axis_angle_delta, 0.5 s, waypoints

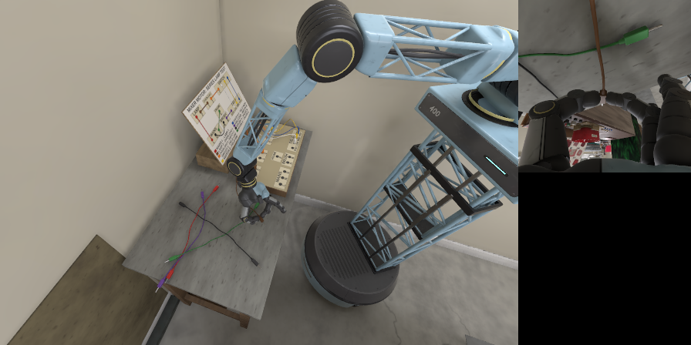R 648 -82 852, -21 38 -90, -93 -35 7, 7, tips 0 -19 157, 30 98 175, 0 12 160, -30 95 177. Base. Camera 820 333 1732, -20 -58 -79, -96 26 6

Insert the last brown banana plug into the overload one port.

position: -3.6 -7.1 5.8; rotation: -0.59 -0.31 0.74 24.7; gripper: 0.0; thumb: 0.0 0.6 -0.3; index: 0.0 -0.2 0.1; middle: 0.0 -0.8 -0.5; ring: 0.0 -0.1 -0.1
base: -0.1 0.0 0.0
